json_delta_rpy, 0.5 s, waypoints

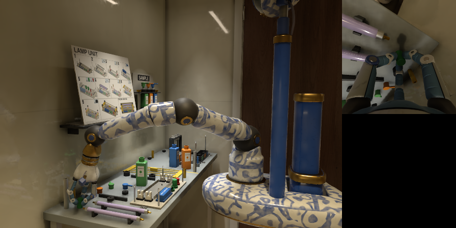R 609 360 28, 25 3 -97, 97 -5 25, 14, tips 0 -12 145, 14 8 145, -13 9 146. Base. Camera -36 1140 430, 35 -93 -8, -94 -35 0

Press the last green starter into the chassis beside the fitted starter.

{"arm": {"position": {"x": -1.2, "y": 0.0, "z": 13.1}, "grip": 0.00, "thumb": {"thumb_x": 0.0, "thumb_y": 19.0, "thumb_z": -11.0}, "index": {"index_x": -24.9, "index_y": -13.1, "index_z": -16.9}, "middle": {"middle_x": 25.0, "middle_y": -15.0, "middle_z": -18.0}}}
